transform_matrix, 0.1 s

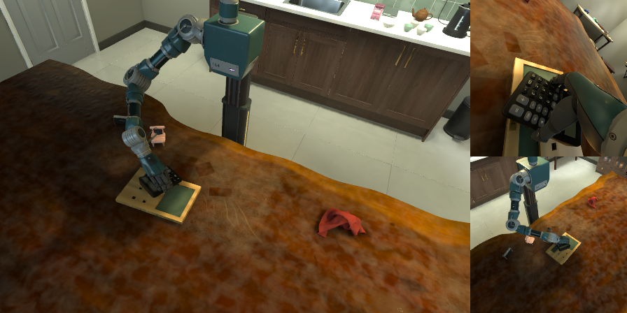R 497 -68 830, -2 7 -100, 31 95 6, 96, tips 15 -14 121, 21 110 122, 4 110 123, -12 110 120, -27 100 105. Base. Camera 1123 529 1840, -65 -27 -71, -45 89 7
matrix: -0.950 0.312 -0.024 0.497 0.310 0.948 0.072 -0.068 0.045 0.061 -0.997 0.830; gripper: 0.096; thumb: 0.015 -0.014 0.121; index: 0.021 0.110 0.122; middle: 0.004 0.110 0.123; ring: -0.012 0.110 0.120; little: -0.027 0.100 0.105
base: 0.000 0.000 0.000

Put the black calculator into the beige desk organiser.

matrix: -0.988 0.152 -0.035 0.503 0.149 0.987 0.065 -0.030 0.044 0.059 -0.997 0.828; gripper: 0.094; thumb: 0.013 -0.006 0.122; index: 0.021 0.099 0.125; middle: 0.005 0.105 0.124; ring: -0.012 0.107 0.121; little: -0.028 0.102 0.103
